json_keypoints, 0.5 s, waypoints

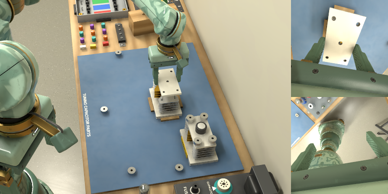R 385 -220 1308, -1 0 -100, 0 -100 0, 110. L 460 357 991, 0 0 -100, -89 -46 0, 59. Base. Camera 663 -513 1864, -20 65 -73, 95 30 0
{"right": {"points": [385.6, -220.3, 1428.0, 385.0, -155.3, 1308.0, 385.1, -285.3, 1308.0]}, "left": {"points": [459.2, 357.5, 1110.7, 424.4, 338.7, 990.7, 494.7, 375.5, 990.8]}, "base": [0.0, 0.0, 0.000]}

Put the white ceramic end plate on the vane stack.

{"right": {"points": [385.7, -220.7, 1427.9, 385.0, -155.6, 1307.9, 385.1, -285.6, 1307.8]}, "left": {"points": [456.3, 362.7, 1108.1, 426.1, 346.1, 988.1, 487.3, 378.5, 988.2]}}
